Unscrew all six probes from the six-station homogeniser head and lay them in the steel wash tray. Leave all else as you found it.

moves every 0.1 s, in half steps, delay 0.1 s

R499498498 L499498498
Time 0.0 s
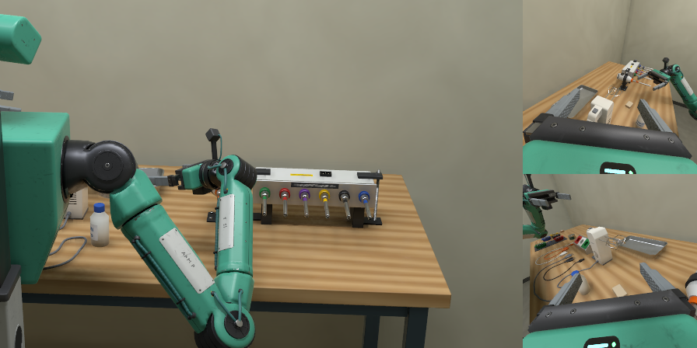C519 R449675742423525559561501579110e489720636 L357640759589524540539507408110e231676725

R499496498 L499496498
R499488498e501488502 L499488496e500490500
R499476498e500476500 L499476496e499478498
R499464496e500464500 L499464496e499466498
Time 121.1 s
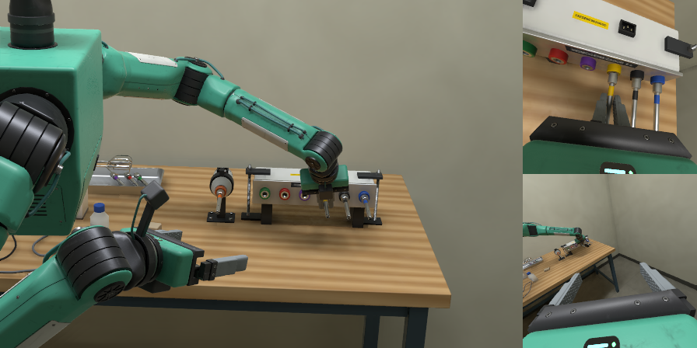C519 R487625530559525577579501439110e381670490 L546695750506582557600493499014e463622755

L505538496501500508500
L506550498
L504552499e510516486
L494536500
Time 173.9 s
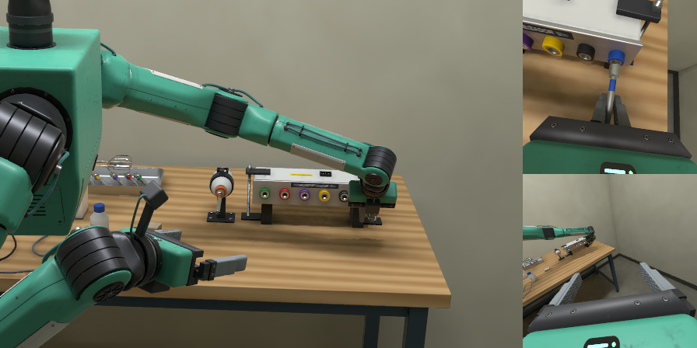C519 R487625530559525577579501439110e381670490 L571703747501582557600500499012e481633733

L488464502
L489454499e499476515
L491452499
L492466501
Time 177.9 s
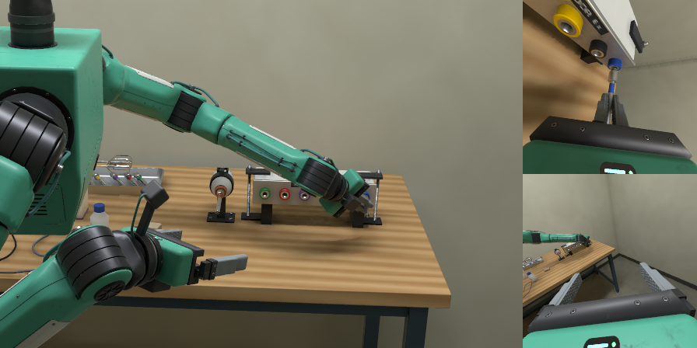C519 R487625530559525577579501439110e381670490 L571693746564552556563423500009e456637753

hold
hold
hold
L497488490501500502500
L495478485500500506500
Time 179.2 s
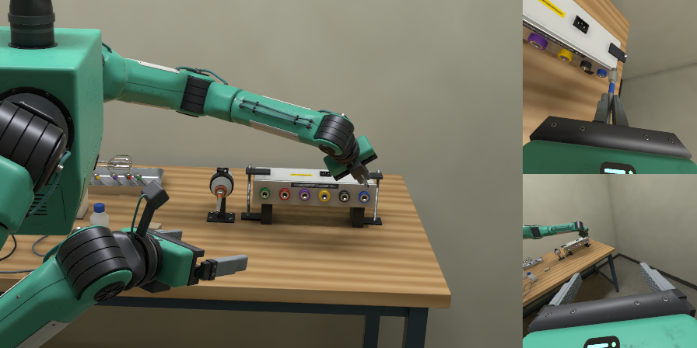C519 R487625530559525577579501439110e381670490 L567673744538569562586448504009e463626753

L409462544500490525500
L399484551501490516500
L394500557501492510500
L396506556499492509500
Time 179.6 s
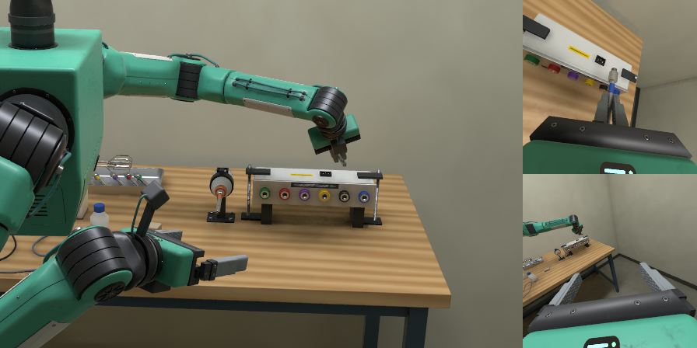C519 R487625530559525577579501439110e381670490 L547664753519574564594466511009e451619763

L395508554499492509500
L395506554499492509500
L395504554500492506500
L395504554500492506500
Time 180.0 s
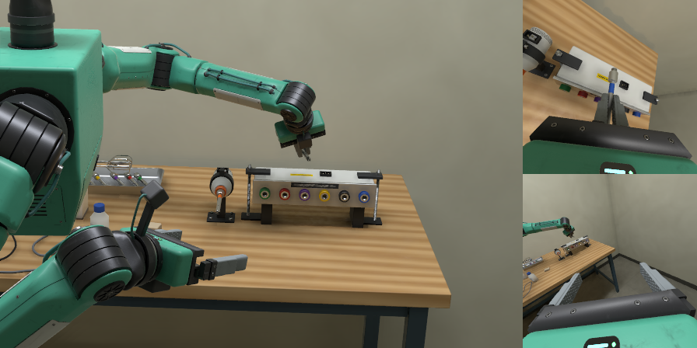C519 R487625530559525577579501439110e381670490 L529666764513576564595471515009e438615769

L397506554498492507500
L397506554499492509500
L397504552499492509500
L397504552499492509500
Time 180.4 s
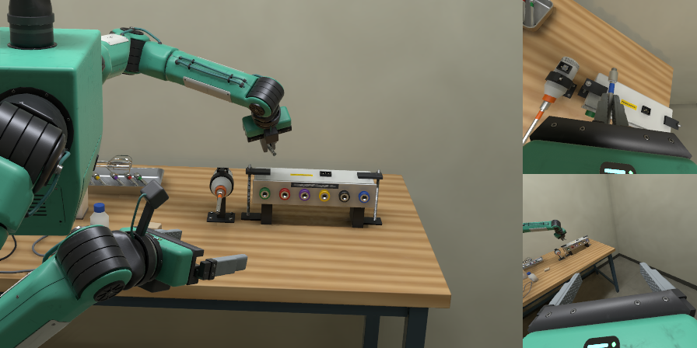C519 R487625530559525577579501439110e382670490 L507667775505577564595476521009e419607774

L397504552498492507500
L397504552500494506500
L397504552500494506500
L397504554499492509500e430450491
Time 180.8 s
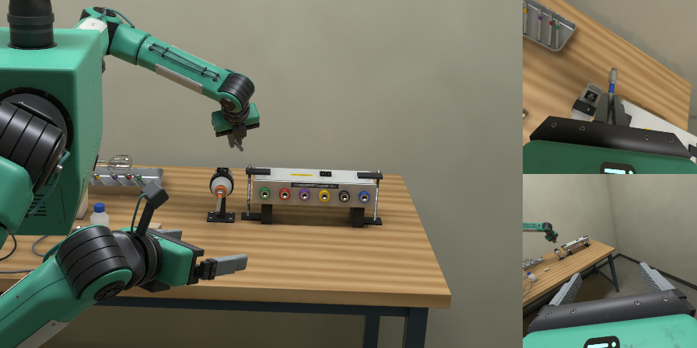C519 R487625530559525577579501439110e382670489 L483669788497577563595482526009e398592775

L397504554499492509500e429452487
L399504551498492507500
L397504552500494506500
L397502552500494506500
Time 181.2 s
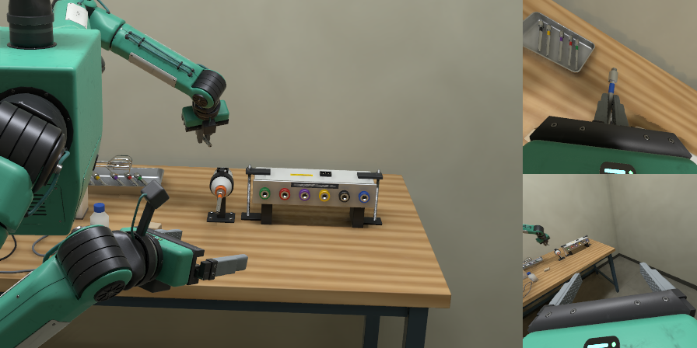C519 R487625530559525577579501439110e382670489 L464670798490578562594487531009e387584773

L397502552499492509500
L399502551499492509500e455462478
L399504551500492506500e457468478
L399506551500492506500e462468479
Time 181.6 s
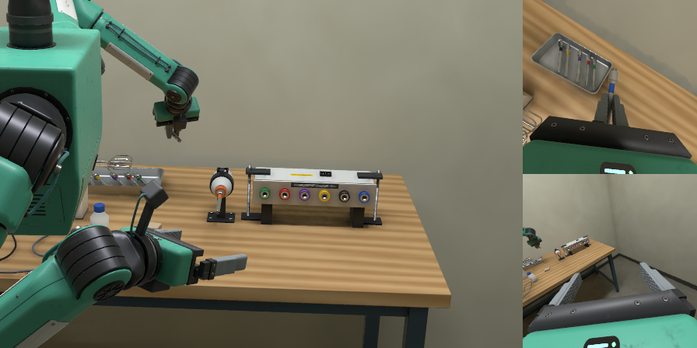C519 R487625530559525577579501439110e382670490 L440672810482578560593493537009e375573767

L399510551498492507500e471472480
L401518550498492507500e481480485
L406534549497492505500e489490493
L413548544497492503500e501502502
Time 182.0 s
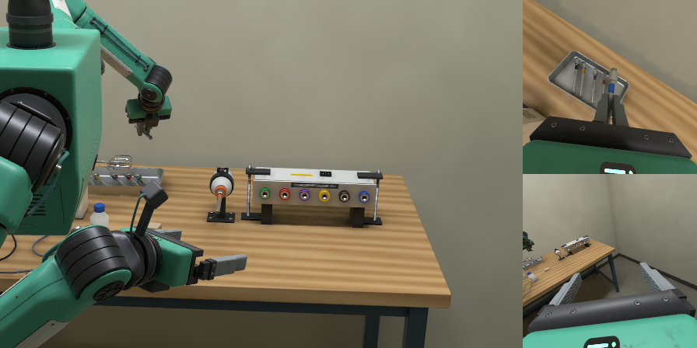C519 R487625530559525577579501439110e382670489 L421674820476577558591497541009e370569764

L425564536496492501500e514516510
L438574528498490501500e522528516
L454572519497492499500e524530517
L466562513497494499500e524530517
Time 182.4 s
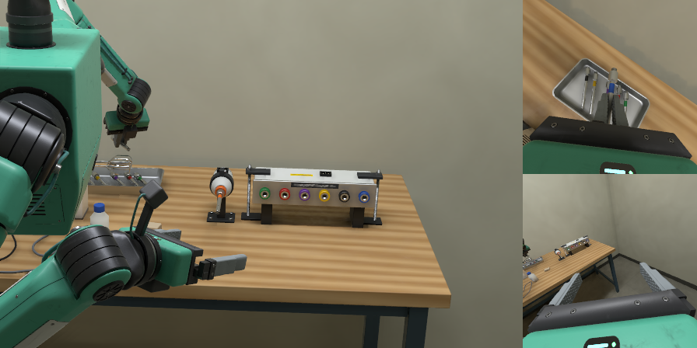C519 R487625530559525577579501439110e382670489 L405688828471579555588499547009e373572766

L477546507497496499500e519524513
L484532503497496499500
L492514501
L497502499
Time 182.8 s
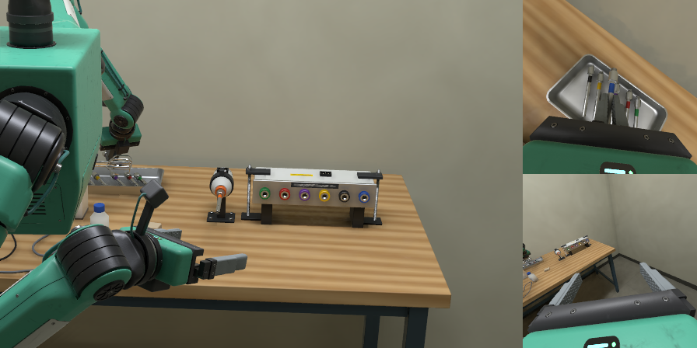C519 R487625530559525577579501439110e382670490 L400699831470580552587500550009e377577768

hold
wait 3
L501498496
hold
hold
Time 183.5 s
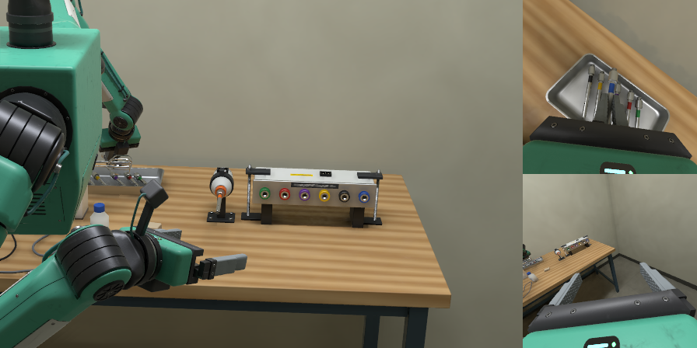C519 R487625530559525577579501439110e382670490 L399699831470580552586500550009e377577769

hold
L496514501
L493530504
L493542504
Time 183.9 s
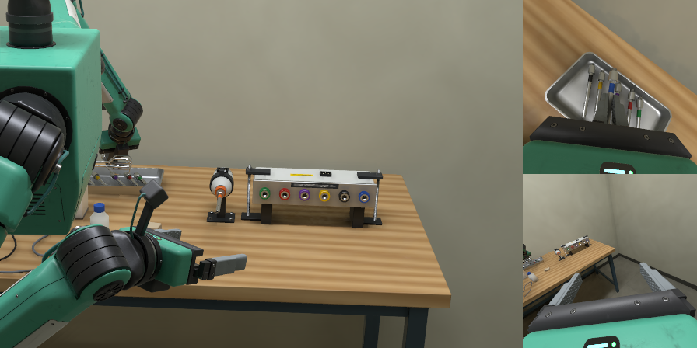C519 R487625530559525577579501439110e382670490 L399703831470580552587500550009e379579770

L496546501
L496542499
L497534499
L499524498
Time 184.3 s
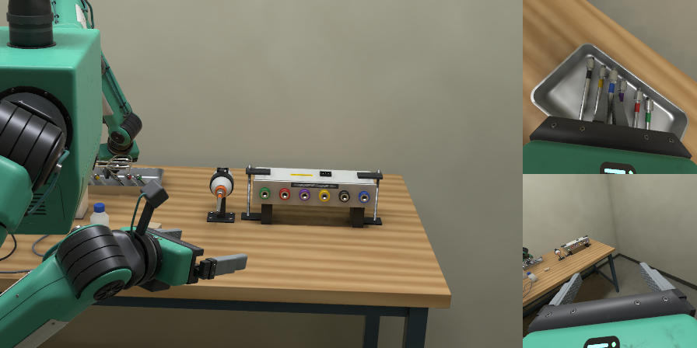C519 R487625530559525577579501439110e382670490 L398712832470580552587500550009e385585772

L499516496500498500510
L499506498501498502506
hold
hold
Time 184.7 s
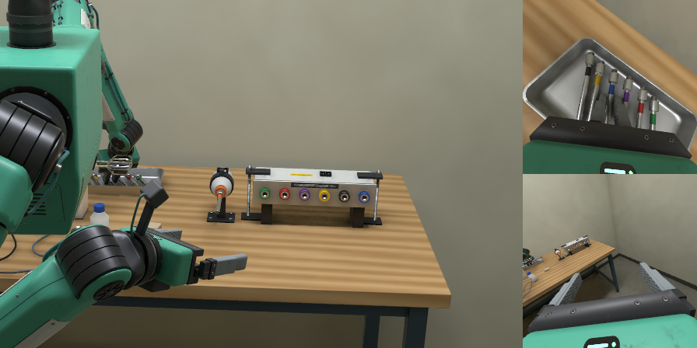C519 R487625530559525577579501439110e382670490 L398714832469580552586500551015e388587773

hold
hold
hold
L499482498
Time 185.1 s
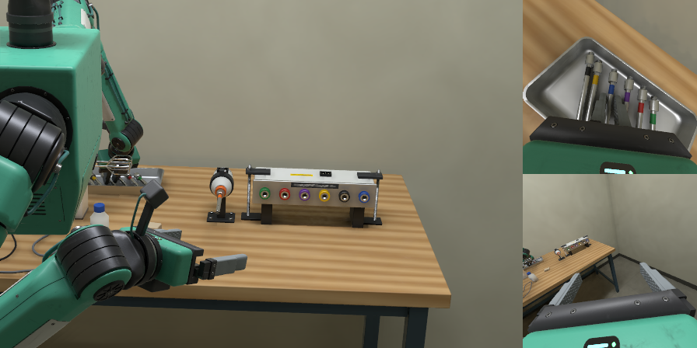C519 R487625530559525577579501439110e382670490 L398714832469580552586500551015e388587773

L499464498500500500503
L499446496e458470486
L500432494502502499525
L506416486
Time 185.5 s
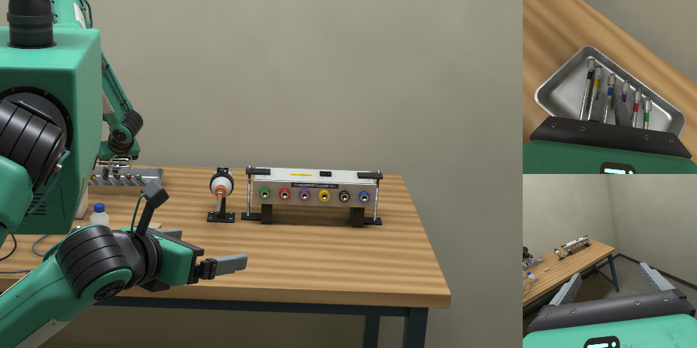C519 R487625530559525577579501439110e382670490 L399705831469580552586500550039e380581770

L510406478503500501535
L516402470505500503500
L519404467505500503533e457452470
L518414469e459462471
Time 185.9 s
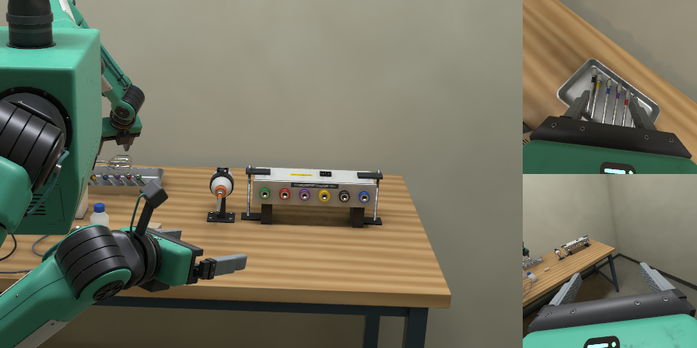C519 R487625530559525577579501439110e382670490 L401687826469578554587500550084e373572766

L513426475503500501515
L510442480503500501500
L507456483503500501500
L503476491
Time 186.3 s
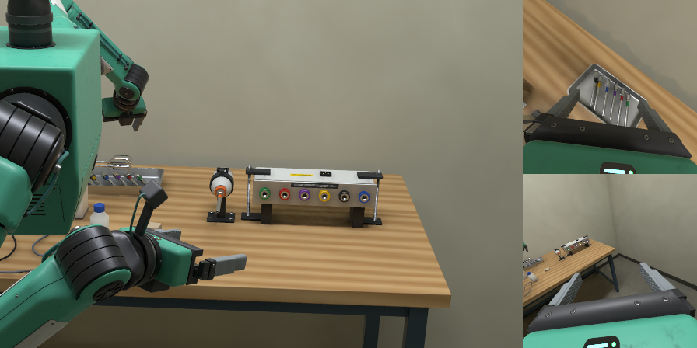C519 R487625530559525577579501439110e382670490 L404672821468577556587500550109e365563759

hold
hold
hold
L499498498
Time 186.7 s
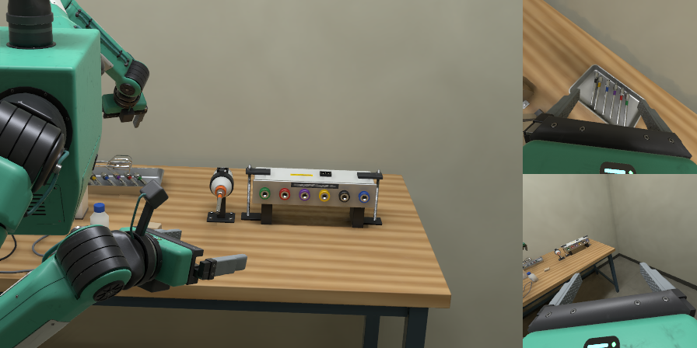C519 R487625530559525577579501439110e382670490 L404672821468577556586500550109e365562759

hold
hold
hold
hold
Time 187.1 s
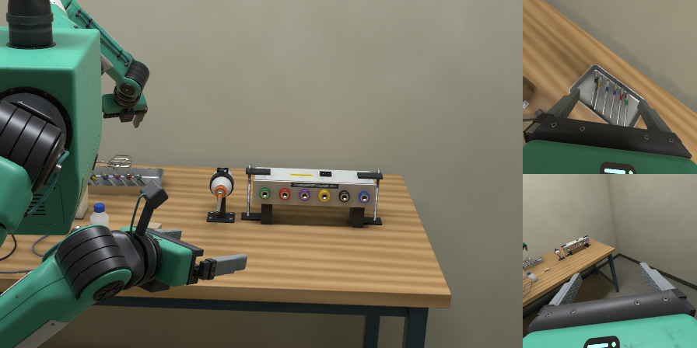C519 R487625530559525577579501439110e382670490 L404671821468577556586500550109e365562759

hold
hold
hold
hold
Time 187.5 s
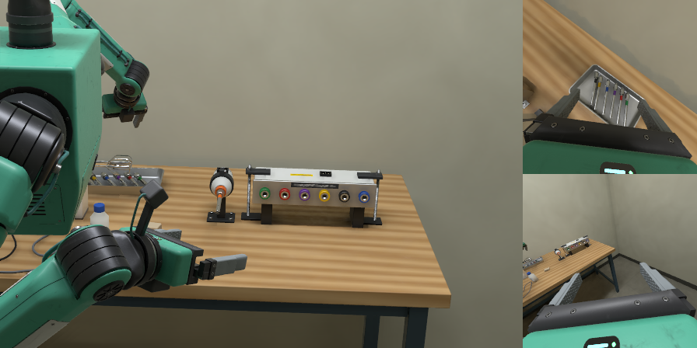C519 R487625530559525577579501439110e382670490 L404671821468577556586500550109e365562759

done
